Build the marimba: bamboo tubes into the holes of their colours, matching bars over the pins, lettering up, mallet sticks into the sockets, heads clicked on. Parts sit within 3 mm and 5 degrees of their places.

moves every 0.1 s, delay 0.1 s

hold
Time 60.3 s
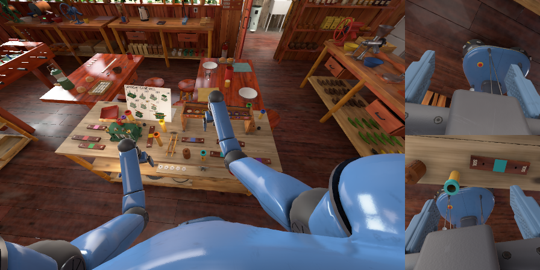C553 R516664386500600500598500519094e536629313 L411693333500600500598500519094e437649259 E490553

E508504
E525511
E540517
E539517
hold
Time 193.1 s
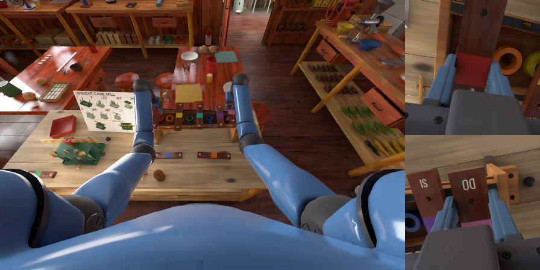C558 R544659404500598520600500502041e550620314 L429659392500598520600500501042e439627305 E500557

hold
hold
L500499499
L500498498
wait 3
R500502499 L500503500
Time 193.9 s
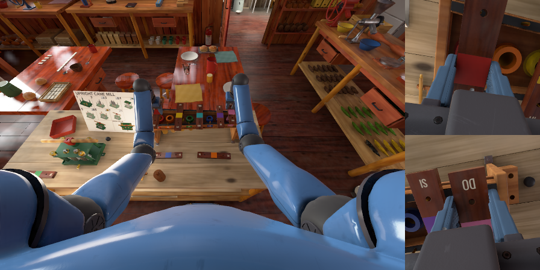C558 R544659404500598520600500502041e550620314 L429658391500598520600500501042e439628305 E500557

R499505499500501500500 L499506501500499500500
R499507500 L499508500
R500508500 L500508500
R500509499 L500508499
R500509499 L500508499
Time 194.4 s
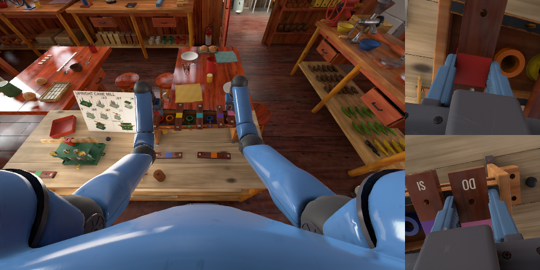C558 R544662404500598520600500501041e550620314 L429662392499598520600500502042e439628304 E500557

R500508499 L500509499
R500507499 L500508499
R500505499 L500504500
R500502500500500500512 L500502500500500500511
hold
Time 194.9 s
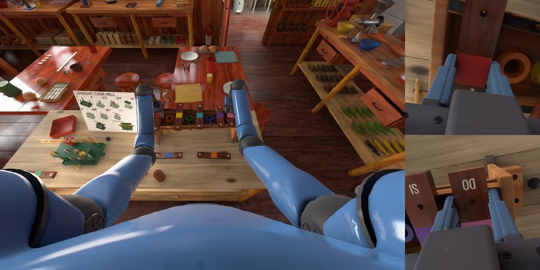C558 R544666404500598520600500501041e550621313 L429666392499598520600500502042e440629303 E500557

hold
R500500499
hold
hold
R500498500500500500508 L500499499500500500508
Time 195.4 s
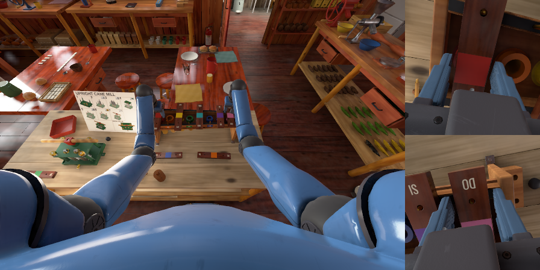C558 R544667404500598520600500501053e550621313 L429667392499598520600500502053e440629303 E500557

R500489500 L500490499
R500479498500499500500 L501480499500501500500
R498476490501496499500 L505475493501505500500
R496479481502492499500 L510477485502510501500
R493486470502488499500 L514485479502515501500
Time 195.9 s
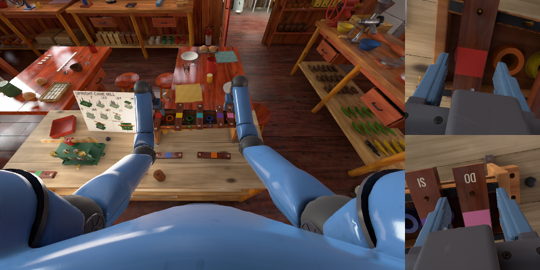C558 R544660402500598521600499504061e550622312 L430660391500598521600500499061e440629303 E500557

R491492461502485499500 L516492476503517500500
R490498456502482499500 L518498475503518500500
R490502455502481499500 L518501475503518501500
R489505457502482499500 L517503475502518501500
R489506458502482499500 L517505474502518500500
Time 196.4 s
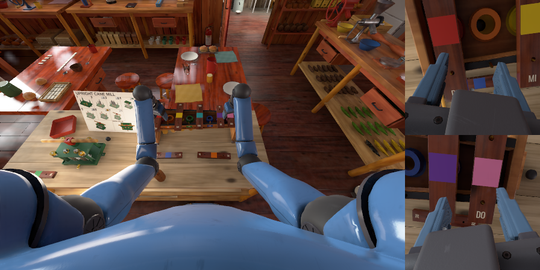C558 R539656382495597525595497532061e550636297 L439656378506596526595503468061e443637293 E500557

R490509460501481499500 L517507474502519500500
R490512462500481499500 L516509475502519500500
R490517468500481500500 L515511475501518500500
R490521474499481499500 L513515476501518501500
R490524479498481499500 L510520477500518501500
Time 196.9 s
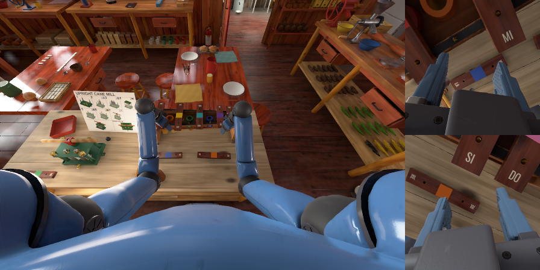C558 R534661362487596525578494563061e551646279 L448660365514596526578505437061e445644281 E500557

R490527484498482499500 L506525478499518501500
R489529488498482500500 L502528479498518501500
R489530489498482500500 L499530480498518501500
R490531490498482499500 L495532481498518501500
R490531491498482499500 L492534482498518502500
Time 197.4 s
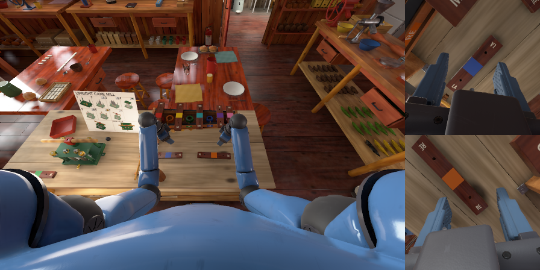C558 R528676353482597516551495586061e552649270 L451674352520596518551506414061e446648268 E500557

R490532492498481500500 L489535484498518502500
R491533492498482500500 L487536487498518502500
R491533492498482499500 L486537490497518502500
R492533492499483499500 L486537494497517502500
R493528494499487500500 L488531499498514501500
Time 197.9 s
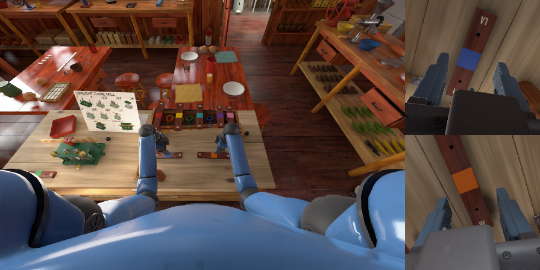C558 R523695348479598505518499598061e551649268 L445694344521597506519502402061e445650263 E500557

R495521496499491500500 L491523501499509501500
R498511498500495500500 L495512501500505501500
hold
L500499500500500500500
hold
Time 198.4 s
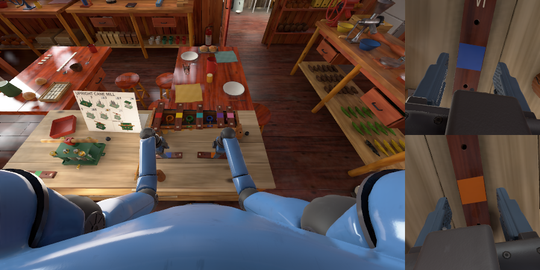C558 R521704346479598501503500600061e551649267 L441704344521598501503500400061e444649265 E500557

R500501500 L500501500
R499509500 L500509500500499500500
R498518500500500499494 L501517501500499500494
R497521500 L501521501
R497520500500500500492 L501520501500500500492
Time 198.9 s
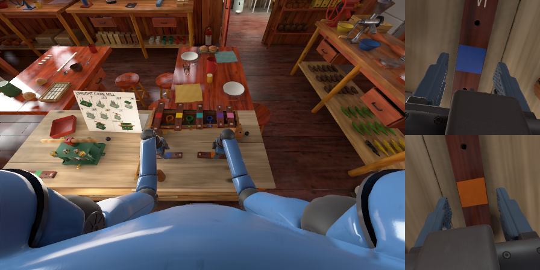C558 R521708346480598501503500600061e551649268 L441708344521598501504500400061e444649265 E500557

R498516499 L501515500
R499510499 L501510500
R500504499 L501505499
hold
R500500500
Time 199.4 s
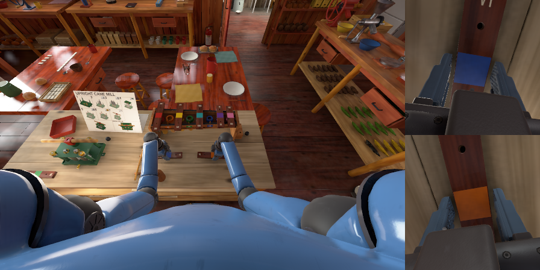C558 R520716346480598501503500600053e550649268 L441716345521598501504500400053e444649266 E500557

R500500500500500500460 L500499500500499500460
R500500500500500500460 L500500500500499500460
R500500500500500500460 L500500500500500500460
R500500500500500500490 L500500500500500500460
R500500500500500500490 L500499500500500500490
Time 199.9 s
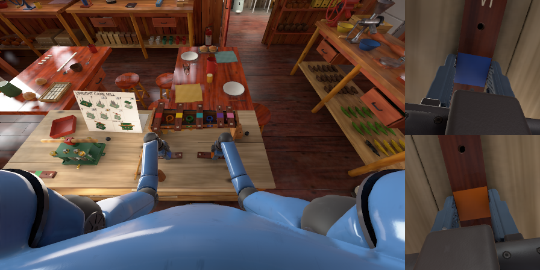C558 R520716346480598501503500600042e550649268 L442716345521598501505500400042e444649266 E500557

R500500500500500500490 L500499500500500500490
R500498500 L500498500500500500490
R500489500 L500490500
R502478500500501500500 L501479500
R507466497501505501500 L508466498501496499500
R514458495502509502500 L515457496501491498500
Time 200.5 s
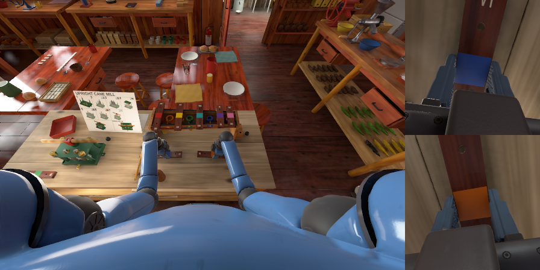C558 R520711346480598501503500600042e550649267 L442711344521598501505500400042e444649265 E500557

R521454493502513503500 L521454497501487497500
R525455492502515503500 L524454500502484496500
R526457493503517503500 L526454503502483495500
R526458494503518503500 L526456504501483495500
R526460496503518503500 L525458506501483496500
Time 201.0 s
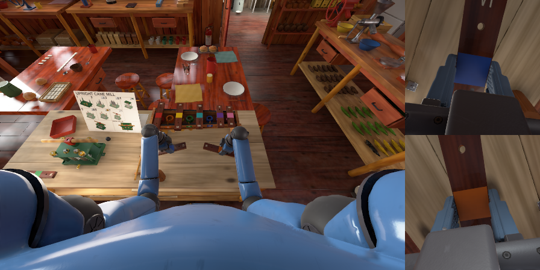C558 R531687343476596511528496596042e554651259 L453687345525596511530503405042e446650262 E500557

R525461500503518503500 L525459508501483496500
R523463505503518503500 L526461510501482496500
R521465510503518503500 L526464513501482496500
R518471516502518503500 L527470518501482497500
R517476522501518502500 L528475523500482498500
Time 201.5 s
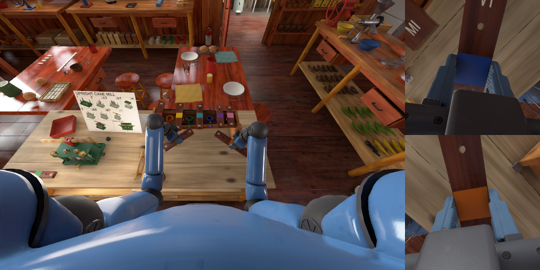C558 R544667344477594525559493580042e556651260 L467665350526594522560502420042e449649268 E500557

R516483527500518501500 L529481526499482499500
R515488530499518500500 L530486528498482500500
R514491532498518500500 L530489529497483501500
R513491533497518500500 L530489529497483501500
R510491534497518500500 L530490529498482501500
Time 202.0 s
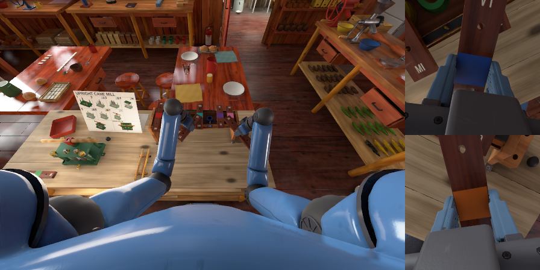C558 R552658359485594531583495555042e557647274 L483655364518595526584500445042e457642283 E500557

R506490535497517500500 L531492529498482501500
R504490535496517500500 L530493529497482501500
R503490533496516500500 L530494529497483501500
R502492526497513500500 L530496528497483501500
R502494518498509500500 L529498527497483500500
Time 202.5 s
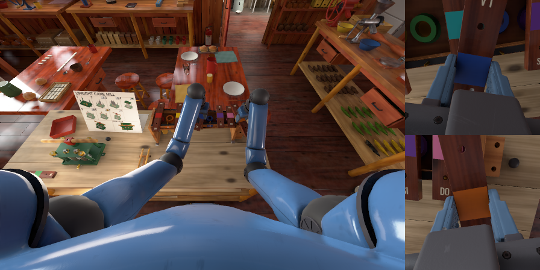C558 R556653378494596527597498526042e557638294 L499651381506597525597499477042e469629299 E500557

R501496509499505500500 L525503523498485500500
L520509518498489501500
L512515510499493501500
L504517504
L500512500
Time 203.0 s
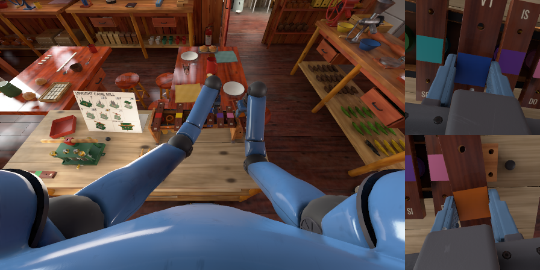C558 R556652383497597525599499517042e556634299 L511655393499598521600501501042e479615310 E500557

L499504500500500499500
hold
hold
L499502499
L498506500501499501500
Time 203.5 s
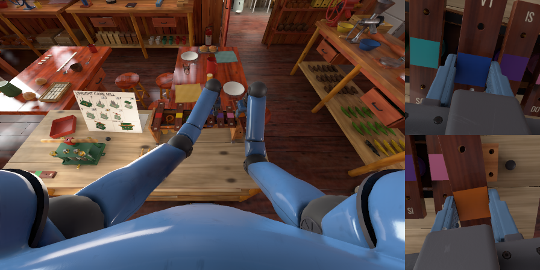C558 R556652383497597525599499517042e557634299 L512658393500598521600500502042e479615309 E500557

L498508500
L499508500500500500500
L500509499
L500509499
L500508499
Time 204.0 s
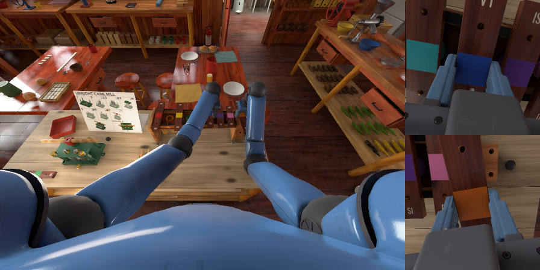C558 R556652383497597525599499517042e557634299 L511663393499598521600501502042e478616309 E500557

L500507500
L500505500
L500502500500500500512
hold
hold
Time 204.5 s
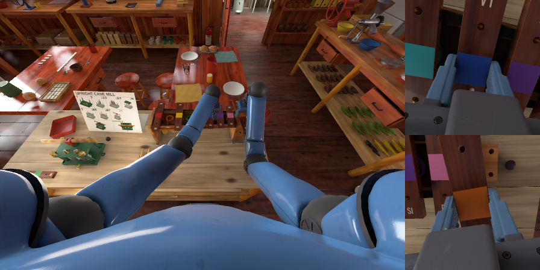C558 R556652383497597525599499517042e557634299 L511667393499598521600501502042e478617309 E500557

hold
hold
hold
L500498499500500500508
L500489499
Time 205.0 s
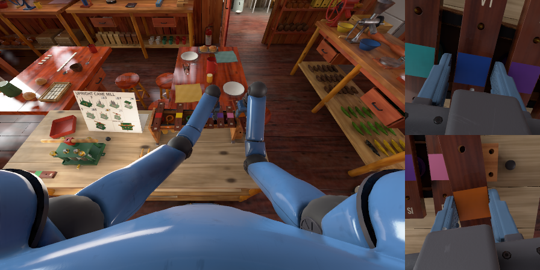C558 R556652383497597525599499517042e557634299 L511667393499598521600501502054e478617309 E500557

L498480499
L489475499501498500500
L478476497500495499500
L464482495500492499500
L454490494500490499500
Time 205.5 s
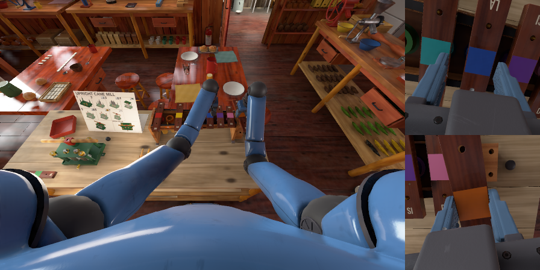C558 R556652383497597525599499517042e556634299 L506657393499598522600500506062e476618308 E500557

L448496493500489498500
L447499492500488498500
L448501491500488499500
L448502490500488499500
L448502489500488499500
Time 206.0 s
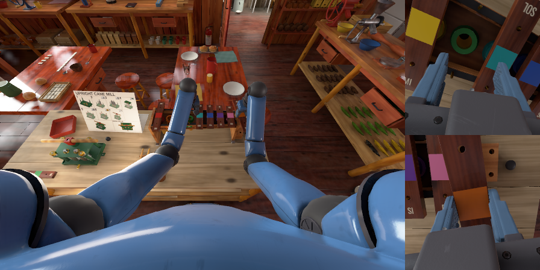C558 R556652383497597525599499517042e557634299 L479654388498598522596497526062e463628304 E500557

L448502489500488499500
L448502488501488499500
L448502487501488499500
L449502486500489498500
L450502485500489498500
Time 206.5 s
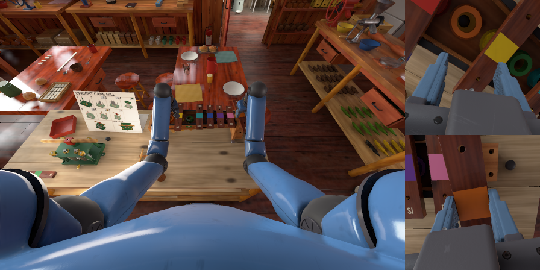C558 R556652383497597525599499517042e557634299 L451655381495597522588493548062e450634297 E500557

L450503484501488499500
L451504482501488499500
L452505480501488498500
L452507478500488498500
L453510475499488498500
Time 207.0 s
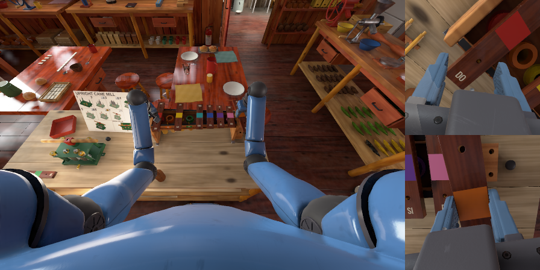C558 R556652383497597525599499517042e557634299 L423657372494597523575489565062e439639289 E500557

L456511474499488498500
L457513472498488498500
L458513471498487498500
L459513469497487498500
L460513468497488498500
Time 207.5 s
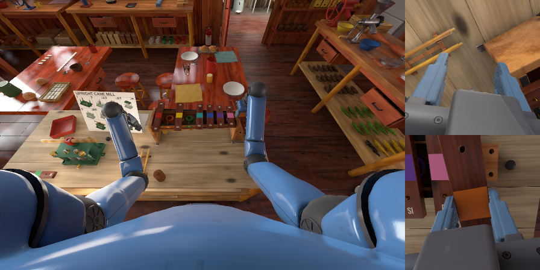C558 R556652383497597525599499517042e557634299 L399664357494598519557488581062e431643280 E500557

L460513467498488497500
L461512467498488497500
L461512466497487498500
L462512465497487498500
L463511465497488498500
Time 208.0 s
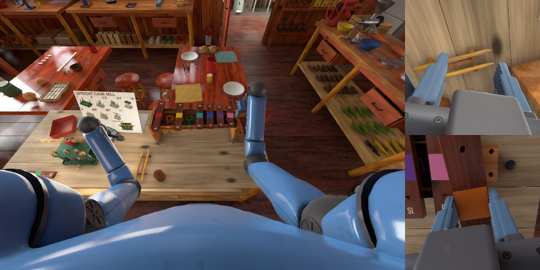C558 R556652383497597525599499517042e557634299 L377671338496599513535489593062e425644272 E500557

L465509467497489498500
L472507473498491498500
L480505481499493499500
L490502490499496500500
hold
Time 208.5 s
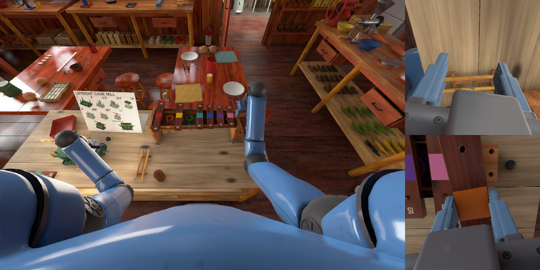C558 R556652383497597525599499517042e557634299 L361676322498600509517491598062e420644268 E500557

hold
hold
L500500500
hold
hold
L500500500
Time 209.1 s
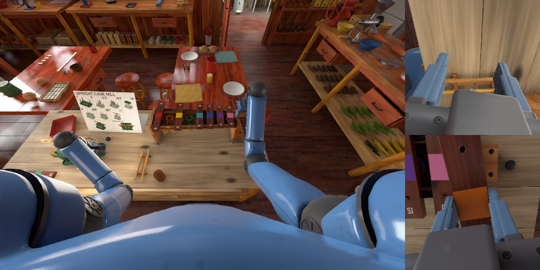C558 R556652383497597525599499517042e557634299 L360676322498600508516492598062e419644268 E500557

L500500500
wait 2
B500502500
B500506500
B500513500
B500520500
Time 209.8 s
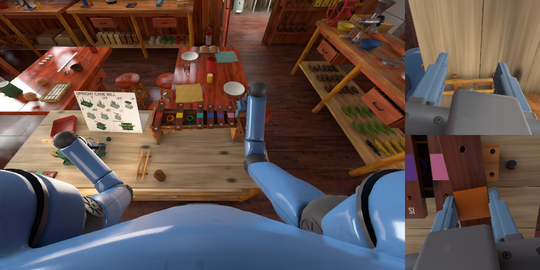C558 R556652383497597525599499517042e556634299 L360676322497600508516492598062e419644268 E500557

B500527500
B501532499
B501538499
B500543500
B500547500
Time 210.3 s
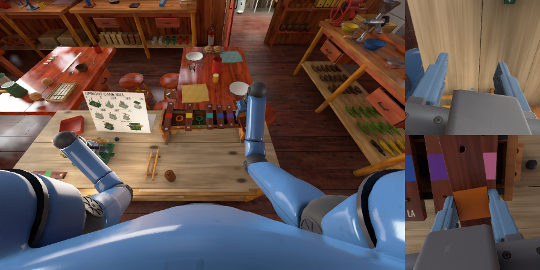C558 R556652383497597525599499517042e559634299 L360676322497600508516492598062e421644268 E500557

B501551499
B501554499
B500557499
B500558499
B501559499
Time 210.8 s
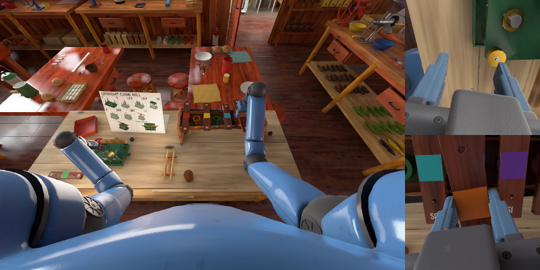C558 R556652383497597525599499517042e560634299 L360676322497600508516492598062e422644268 E500557

B501559499
B501558499
B501556500
B501553500
B500550499
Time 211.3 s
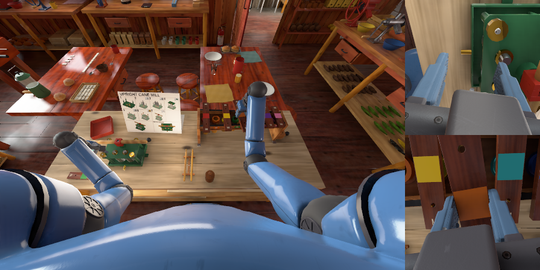C558 R556652383497597525599499517042e560634299 L360676322498600508516492598062e423644268 E500557

B500546499
B500541500
B501536500
B501530499
B500524499
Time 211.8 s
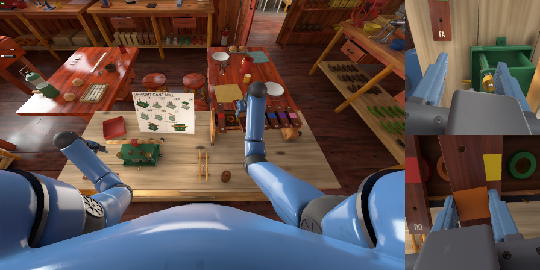C558 R557652383497597525599499517042e559634299 L361676322498600508516492598062e422644268 E500557

B500518500
B500511500
B500505500
hold
hold
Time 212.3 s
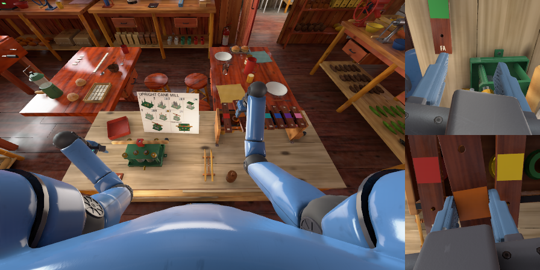C558 R556652383497597525599499517042e557634299 L361676322498600508516492598062e420644268 E500557

hold
hold
hold
R498502504499502500500 L496506496500499500500
R497506510499505500500 L492513492499498499500
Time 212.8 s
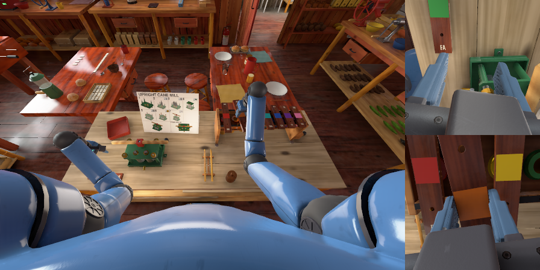C558 R556652383497597525599499517042e557634299 L360676322497600508516492598062e419644268 E500557

R495510515498507500500 L488522487498496499500
R494512518498508501500 L484528484497495499500
R495510516498507501500 L482532482497494499500
R497507512499505500500 L482534481497494499500
R498503505 L483534482497494499500
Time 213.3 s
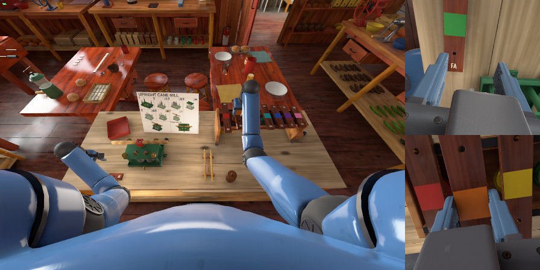C558 R554658391499598521600500504042e555630304 L352691313499600504507496600062e417644265 E500557

L485531484498495500500
L489524488499497500500
L493518492499498500500
L497509496
hold
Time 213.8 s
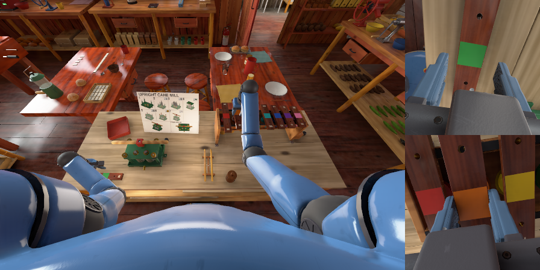C558 R553658392499598521600500503042e555629305 L346705307501600500500500600062e414643265 E500557

hold
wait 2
R500499500 L500500500
R500501500500501500500
R501504500
R501507500
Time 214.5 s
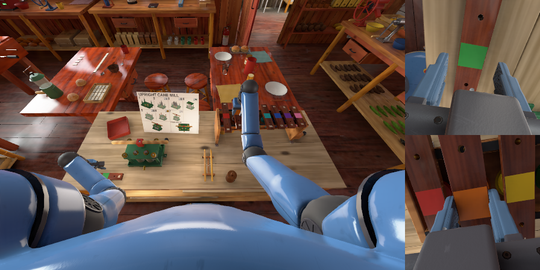C558 R553659392500598521600500502042e555629305 L346705307500600500500500600062e414643265 E500557

R501508500
R501508500 L500504499
R500509499 L501513499
R500509499 L502520500500500500494
R500508500 L502521500
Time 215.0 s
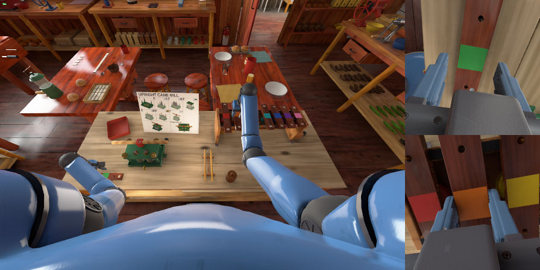C558 R554664392500598521600500502042e555630304 L346708307500600500500500600062e414643265 E500557

R500506500 L500518500500500500492
R500504500 L500513500
L500507499
R500500499
hold
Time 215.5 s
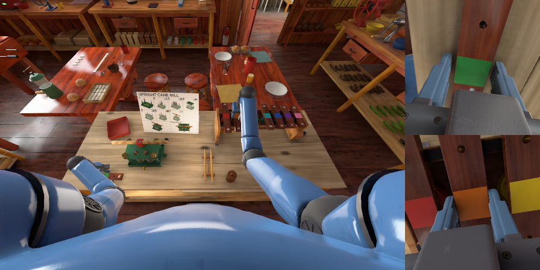C558 R554667393500598521600500502042e555631303 L347717307500600500500500600054e413642265 E500557

hold
R500500500500500500512 L500499500500500500460
L500500500500500500460
L500500500500500500460
hold
hold
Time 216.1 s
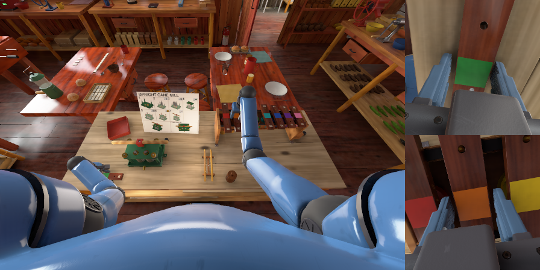C558 R554667393500598521600500502054e555631303 L347717307500600500500500600054e413642265 E500557

L500499500500500500460
L500499500500500500490
L500499500500500500490
R500494499 L500494500500500500490
R500484499 L500485500
R495478497500500500486 L503474504501502501500
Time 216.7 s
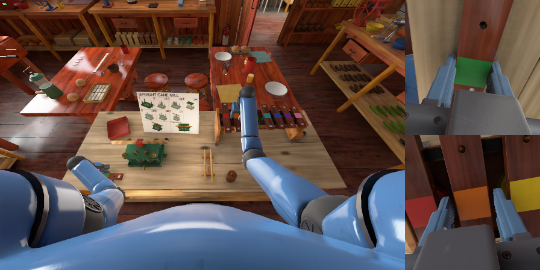C558 R554666392500598521600500502054e555631303 L347716307501600500500500600042e413642265 E500557

R487477492501500500500 L509463511502505501500
R476480485501500501500 L514458516502508501500
R465487478501500501500 L518457517502510501500
R459494474501500501500 L522458515502512502500
R457499472 L525459513503513502500
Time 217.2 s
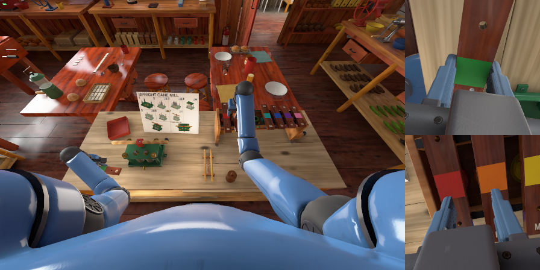C558 R543656386499597523600501502041e550633301 L352696313498600503511497599042e418644265 E500557

R458504471500500501500 L528461513503514503500
R460509469 L532464516503514503500
R463515468498500501500 L535469521503513503500
R468521467496500501500 L536476526504513503500
R474527466495500501500 L537482530504513503500
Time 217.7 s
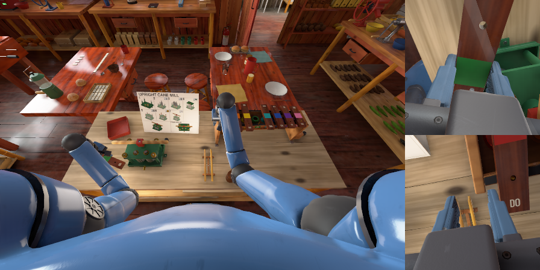C558 R521659369498597522600502502040e543640289 L368676322493599510535493593042e426647265 E500557

R479533466495500500500 L538485532503512503500
R483536467494500500500 L539488532503512503500
R485538468494500500500 L540489531503512502500
R487540469494500499500 L541490530502512501500
R488541470494500499500 L541490530502512501500
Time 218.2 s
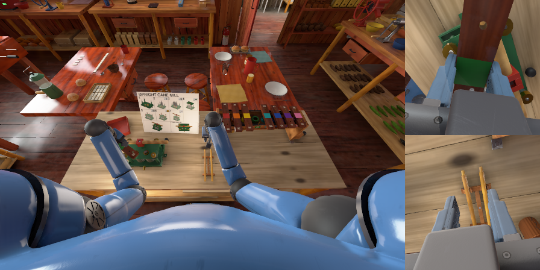C558 R510677351498599513600502502040e542646275 L389668339491598518557491582042e432647269 E500557

R488541471494500500500 L541491529502512501500
R489541473494499500500 L542492528502511501500
R491536478495499500500 L542491527501511501500
R494527483497500500500 L543491526501512501500
R497516490498500500500 L544491525501512501500
